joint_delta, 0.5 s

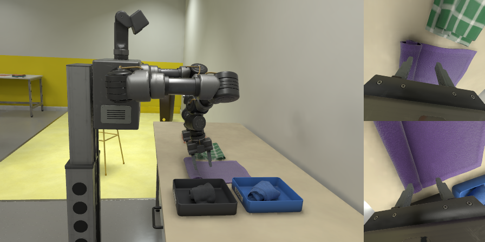R joints 93 4 -117 119 -70 -21 -66, 426 -72 893, 23 0 -97, 97 -1 23, 58. L joints 95 13 -120 124 -67 -24 108, 428 128 893, 22 0 -97, 97 -1 22, 58. Torso joints 780. Base. Camera 159 -1328 1385, 12 97 -22, 99 -12 5

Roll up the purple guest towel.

R496417435578481410669486 L477425442586453377680485 T499 B500500500
